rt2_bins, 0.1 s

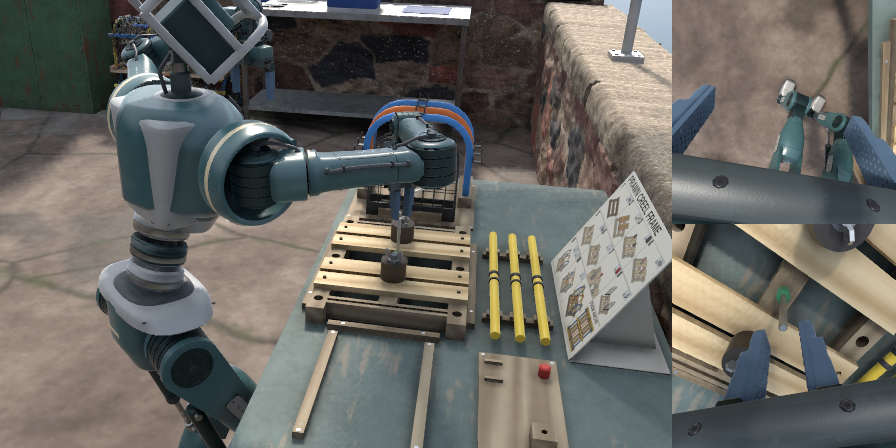R 495 -125 165, 0 0 -100, 100 -4 0, 26. L 400 363 359, 0 -1 -100, 26 -97 1, 110. Base. Camera -523 -1183 826, 56 71 -43, 79 -61 2

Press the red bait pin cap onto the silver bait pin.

0 127 116 128 128 128 128 195 128 128 128 128 128 128 0 128 128 128
